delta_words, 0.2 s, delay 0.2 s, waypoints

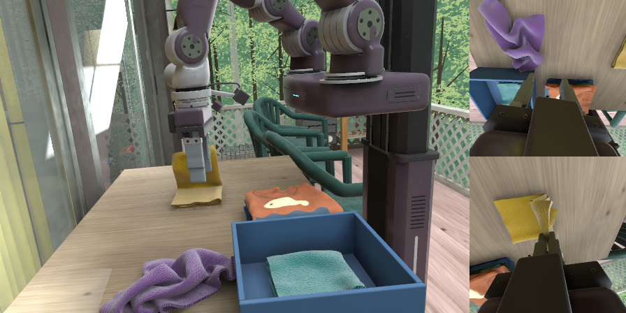R -133 248 1009, 7 98 18, -8 -17 98, 8. L -79 197 653, 1 100 0, 10 0 99, 52. Base. Camera 373, -2 26 97, 100 8 0

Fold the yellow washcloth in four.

R down 6 near 16 tipaway 3 tipleft 1 close 3 L right 0 B500500500
